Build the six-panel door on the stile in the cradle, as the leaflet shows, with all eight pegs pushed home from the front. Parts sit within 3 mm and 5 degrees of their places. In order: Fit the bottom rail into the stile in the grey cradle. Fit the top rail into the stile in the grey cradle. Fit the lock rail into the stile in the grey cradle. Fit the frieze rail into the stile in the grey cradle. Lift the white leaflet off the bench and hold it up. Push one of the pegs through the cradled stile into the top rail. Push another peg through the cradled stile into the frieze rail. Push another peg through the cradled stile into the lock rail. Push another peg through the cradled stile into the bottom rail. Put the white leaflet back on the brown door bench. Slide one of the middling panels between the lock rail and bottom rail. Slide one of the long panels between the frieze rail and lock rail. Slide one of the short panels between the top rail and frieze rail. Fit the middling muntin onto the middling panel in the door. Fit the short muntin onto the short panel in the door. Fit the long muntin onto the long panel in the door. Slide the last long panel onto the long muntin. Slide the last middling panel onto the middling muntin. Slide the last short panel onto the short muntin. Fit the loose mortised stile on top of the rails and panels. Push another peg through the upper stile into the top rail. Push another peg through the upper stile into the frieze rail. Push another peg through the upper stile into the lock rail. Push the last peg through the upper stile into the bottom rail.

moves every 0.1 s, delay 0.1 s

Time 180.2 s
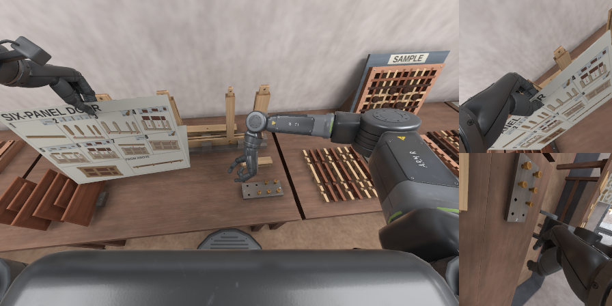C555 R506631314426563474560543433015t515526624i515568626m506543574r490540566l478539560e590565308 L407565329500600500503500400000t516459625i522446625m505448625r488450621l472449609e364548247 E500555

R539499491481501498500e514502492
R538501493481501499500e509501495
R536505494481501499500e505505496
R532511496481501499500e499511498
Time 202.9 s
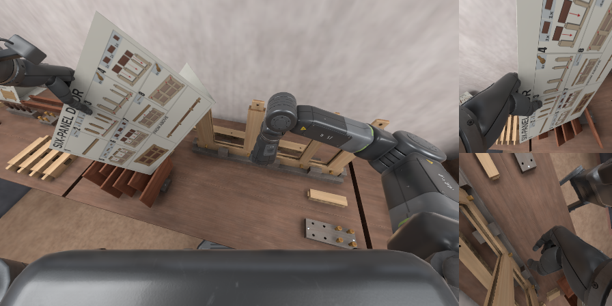C555 R528611329482577561506563423011t515529624i515565625m506544574r490540566l479539559e603573298 L406564328500600500503500400000t517459624i520446625m503449626r487451622l473451609e364548246 E500555

R525485489492517504500
R524485489493518505500
R523486489493518505500
R522486489493517504500
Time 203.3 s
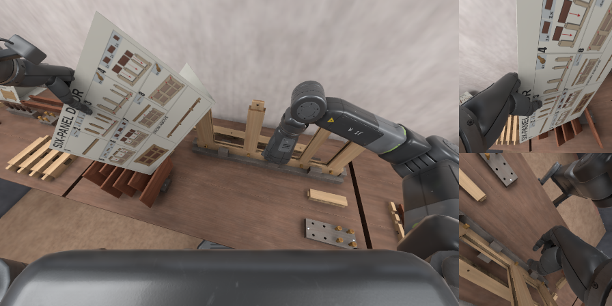C555 R539605324492582556482554418011t515529624i515565625m506544574r490540566l479539559e612570291 L406564328500600500503500400000t517459624i520446625m503449626r487451622l473451609e364548246 E500555

R521487489493517504500
R521487489493518504500
R520488488493518505500
R519488488493518505500
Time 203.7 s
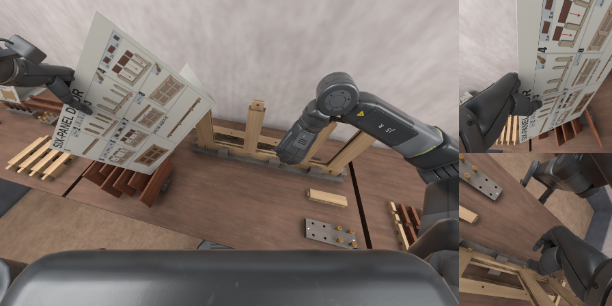C555 R548599320500587548459544420011t515529624i515565625m506544574r490540566l479539559e619567284 L406564328500600500503500400000t517459624i520446625m503449626r487451622l473451609e363548246 E500555

R519489488493517504500 Lt499473487
R519489489492517504500
R518489489493518505500
R517489488493518505500
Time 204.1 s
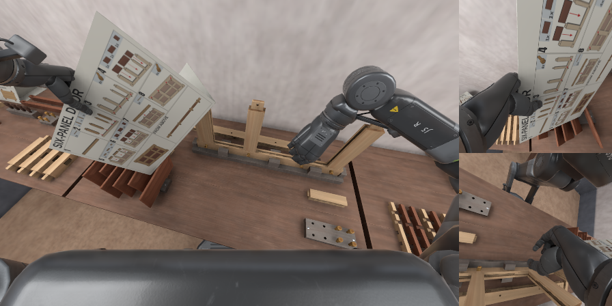C555 R556594315505592539437533429011t515529624i515565625m506544574r490540566l479539559e626564275 L406564328500600500503500400000t517459624i520446625m503449626r487451622l473451609e363548246 E500555

R517490487493518504500
R517490487493518504500
R517490487493518504500
R517490487493517505500
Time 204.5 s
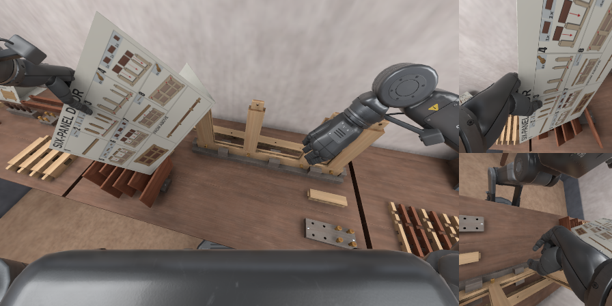C555 R562590310507595529421523443011t515529624i515565625m506544574r490540566l479539559e632559264 L406564328500600500503500400000t517459624i520446625m503449626r487451622l473451609e363548246 E500555

R518489487493518505500
R518489486494518504500
R518489486494518504500
R519489485493517504500
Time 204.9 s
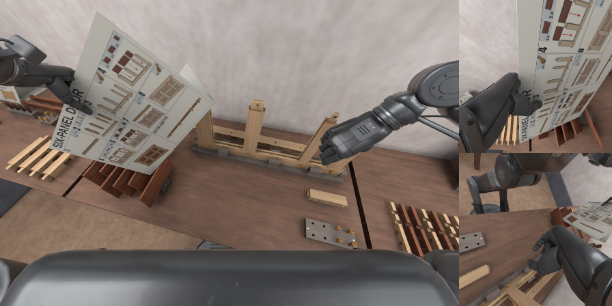C555 R569586304507598518408513464011t515529624i515565625m506544574r490540566l479539559e636553251 L406564328500600500503500400000t517459624i520446625m503449626r487451622l473451609e363548246 E500555

R521488484493517505500
R524486482493518505500
R529483480494518504500
R531482480494516504500e494480456
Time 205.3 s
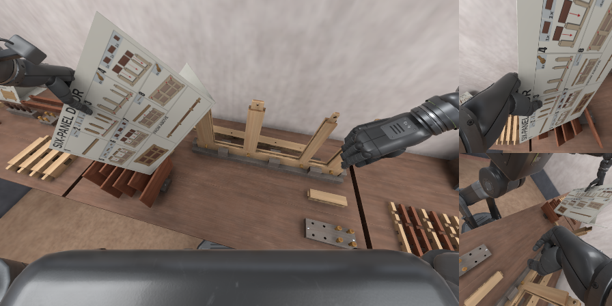C555 R577581297504600507401505487011t515529624i515565625m506544574r490540566l479539559e638544234 L406564328500600500503500400000t517459624i520446625m503449626r487451622l473451609e363548246 E500555

R521488487496511503500
R509495495
hold
hold
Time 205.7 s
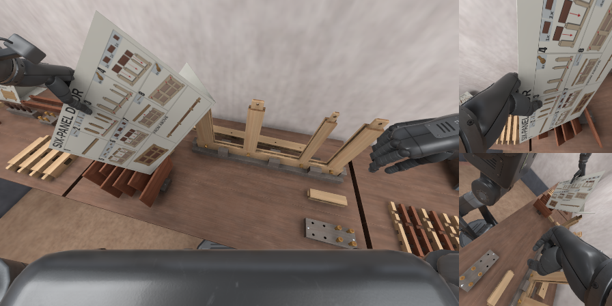C555 R587574291499600500400499506011t515529624i515565625m506544574r490540566l479539559e636538222 L406564328500600500503500400000t517459624i520446625m503449626r487451622l473451609e363548247 E500555

hold
hold
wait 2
R499502501
hold
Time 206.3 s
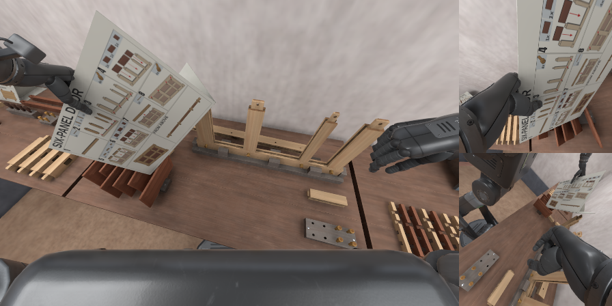C555 R587574291500600500400500506011t515529624i515565625m506544574r490540566l479539559e636538222 L406564328500600500503500400000t517459624i520446625m503449626r487451622l473451609e363548246 E500555

hold
hold
L500489498500504500500
L500477496500508500500
L501466493501513500500
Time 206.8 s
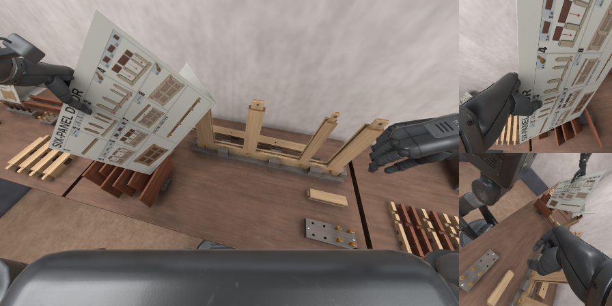C555 R587575291500600500400500506011t515529624i515565625m506544574r490540566l479539559e636538222 L406562328500600500501500400000t517459624i520446625m503449626r487451622l473451609e363548247 E500555

L504463491500517500500
L513465490498519500500
L524471490496519500500
L534479491495517500500i499519491m501506497
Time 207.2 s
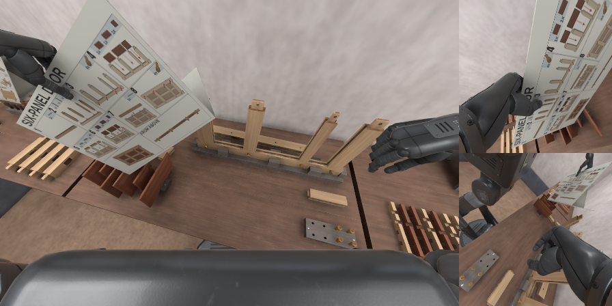C555 R587575291500600500400500506011t515529624i515565625m506544574r490540566l479539559e636538222 L407550325500600500483500401000t517459624i520446625m503449626r488452621l473451609e364546252 E500555

L540485491495514500500
L544489491495511500500e514491534
L545492491496508500500e515490532
L545495491498505500500e515489528
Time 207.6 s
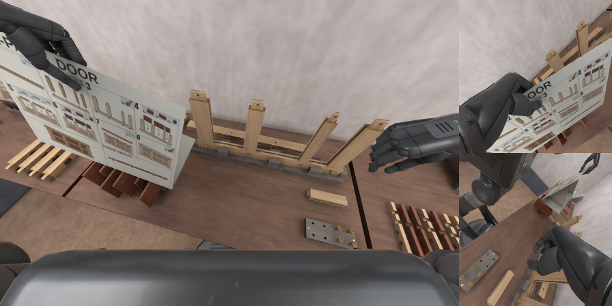C555 R587575291500600500400500506011t515529624i515565625m506544574r490540566l479539559e636538222 L423541320498600493460492409000t517458624i524445626m504448626r487451622l473451609e369544266 E500555

L545498491
L544499491
L544500492e517485523
L545500492e518481521
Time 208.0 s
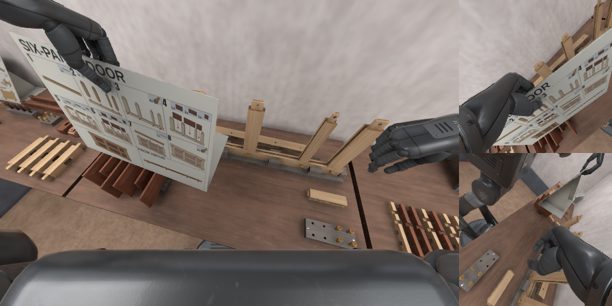C555 R587575291500600500400500506011t515529624i515565625m506544574r490540566l479539559e636538222 L442540317497600491456491411000t517459624i524446625m504448626r487450622l473451609e376540278 E500555

L545500491t500473487i496520490r501504498e521481522
L544500491
L544501491
L541504492
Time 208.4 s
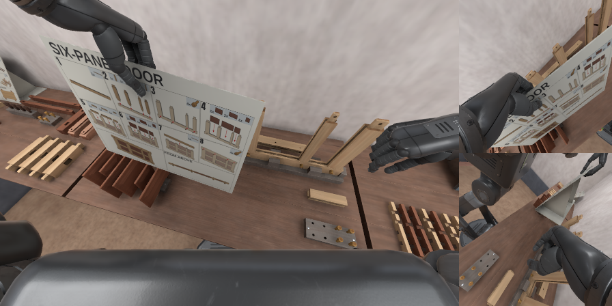C555 R587575291500600500400500506011t515529624i515565625m506544574r490540566l479539559e636538222 L458540314497600491456491411000t517458624i521445625m504448626r487450622l473451609e384532287 E500555

L539508492499501499500
L535511493i500520491r500501500
L532513494
L529513494
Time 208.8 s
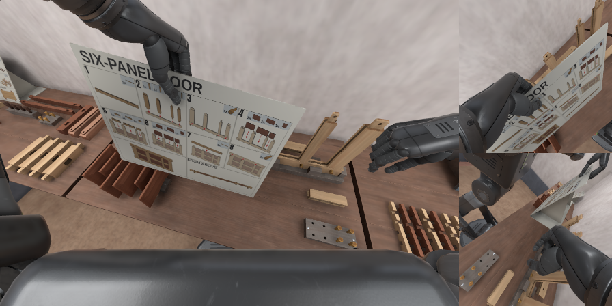C555 R587575291500600500400500506011t515529624i515565625m506544574r490540566l479539559e636538222 L477542310498599490455490411000t516458624i520445625m504449626r488452621l473451609e396528297 E500555

L526511494
L522507495t502474488i498520490r501504498
L517503497
L509501499
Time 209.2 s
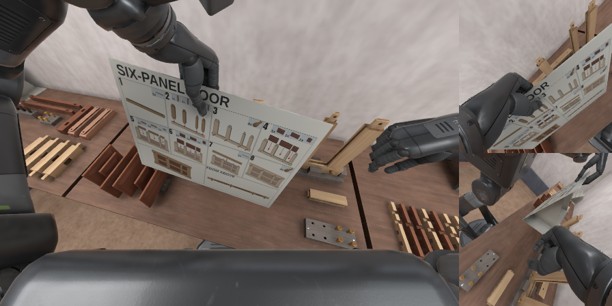C555 R587575291500600500400500506011t515529624i515565625m506544574r490540566l479539559e636538222 L488547308498599490455490411000t516459624i521445625m504448626r487451622l473451609e405526302 E500555

hold
L499500500
hold
hold
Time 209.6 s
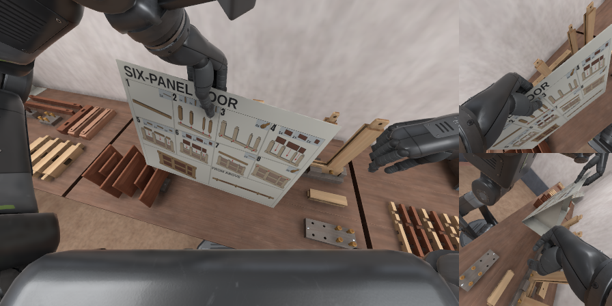C555 R587575291500600500400500506011t515529624i515565625m506544574r490540566l479539559e636538222 L490547308498599490455490411000t517459624i521446625m504448626r488451622l473451609e407526303 E500555

hold
hold
hold
hold
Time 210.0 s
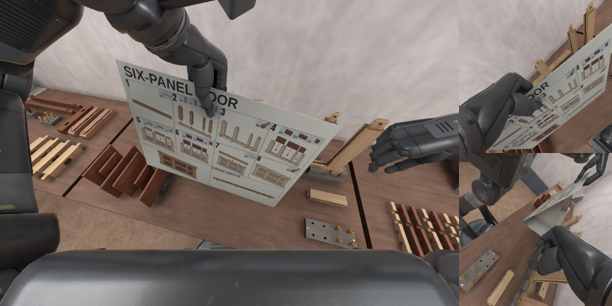C555 R587575291500600500400500506011t515529624i515565625m506544574r490540566l479539559e636538222 L491547308498599490455490411000t517459624i521446625m504449626r488451622l473451609e407526303 E500555

hold
hold
L498500500
L497500500t503473487r500503499
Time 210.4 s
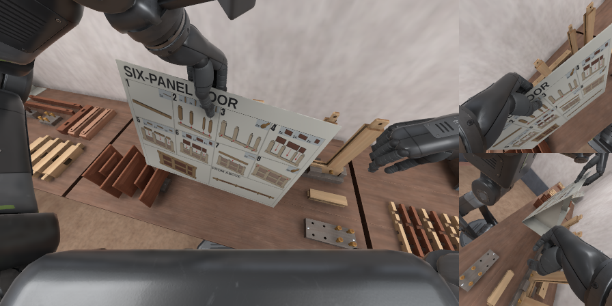C555 R587575291500600500400500506011t515529624i515565625m506544574r490540566l479539559e636538222 L490547308498599490455490411000t517459624i521446625m504449626r488451622l473451609e407526303 E500555

hold
hold
hold
L502514499
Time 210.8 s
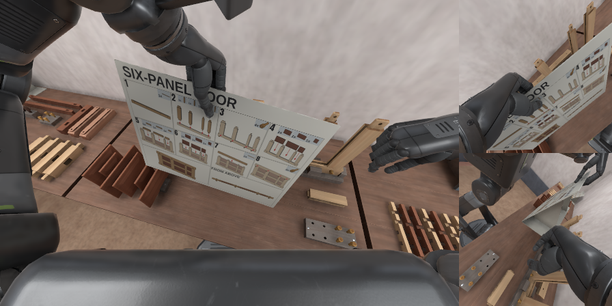C555 R587575291500600500400500506011t515529624i515565625m506544574r490540566l479539559e636538222 L490547308498599490455490411000t517459624i521446625m504449626r487452622l473451609e407526303 E500555

L505528499
L506536499
L506536499
L506535498
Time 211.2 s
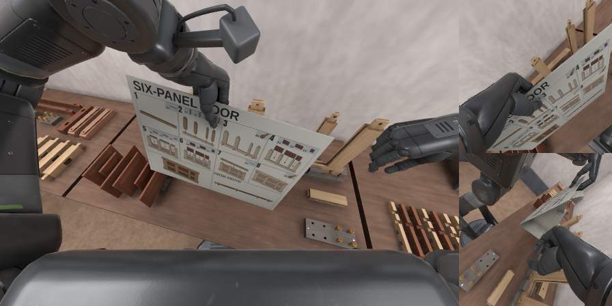C555 R587575291500600500400500506011t515529624i515565625m506544574r490540566l479539559e636538222 L491554308498599490455490411000t517459624i521446625m504449626r487452622l473451609e407531305 E500555

L506535498500500501500e504514505
L506535498
L506535498
L506535498
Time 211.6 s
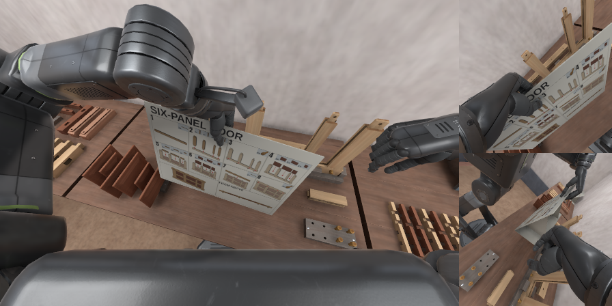C555 R587575291500600500400500506011t515529624i515565625m506544574r490540566l479539559e636538222 L495571307497599490455490411000t517459624i521446625m504449626r487452622l473451609e409537307 E500555

L506535498
L505534498
L504532499r501504498
L501525500
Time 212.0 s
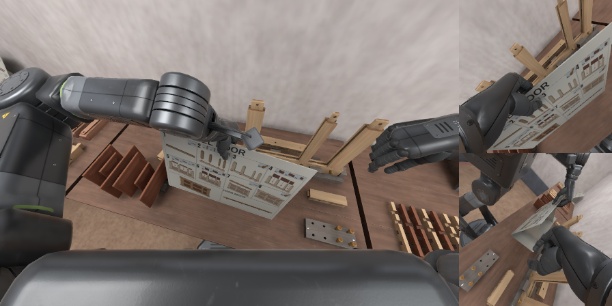C555 R587575291500600500400500506011t515529624i515565625m506544574r490540566l479539559e636538222 L497585306497599490455489411000t517459624i521446625m504449626r487452622l473451609e411546309 E500555

L497520500
L493514501
L492511502
L492509502
